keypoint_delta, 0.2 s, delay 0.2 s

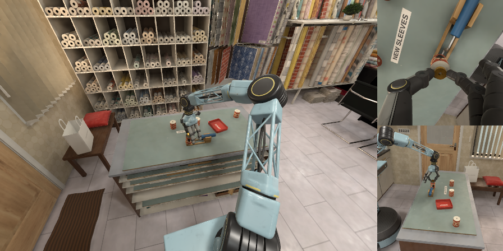R 4 725 774, 2 100 -3, 56 -3 -83, 26, tips 0 -25 176, 30 94 176, 0 24 178, -30 94 176. Base. Camera 1692, 0 64 76, 100 0 0

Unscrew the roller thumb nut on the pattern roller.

R500499500492501510508500490t500492500i500509495m500506500r500510495
